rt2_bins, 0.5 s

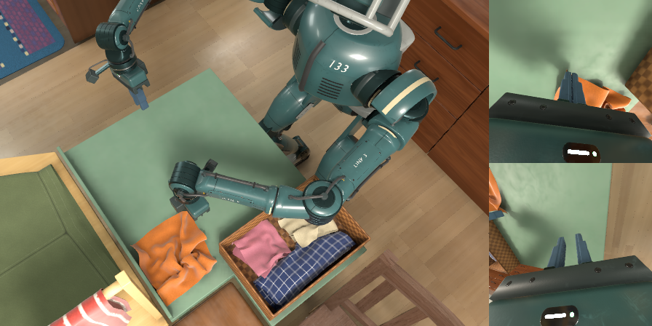R 508 -242 120, 1 34 -94, 8 -94 -34, 20. L 558 57 36, -1 -1 -100, -1 100 -1, 1. Base. Camera 734 437 1212, -28 -31 -91, -79 61 4

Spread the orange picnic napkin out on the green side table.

0 128 128 128 128 128 128 209 104 102 133 128 128 128 255 128 128 128
